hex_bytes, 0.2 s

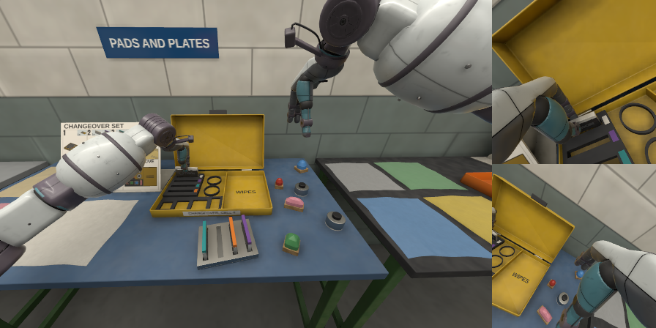R 154 128 481, 0 100 0, 0 0 100, 119, tips 21 -14 152, 30 130 154, 6 130 155. L -273 376 653, 2 100 6, 11 6 -99, 0, tips 21 -46 153, 24 -69 155, 9 -56 78. Base. Camera 1302, 0 48 88, 100 0 0

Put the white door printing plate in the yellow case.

80080080080080080000080080080080080080080080080080180183C800800800FFF800800800800800800800800800800800800
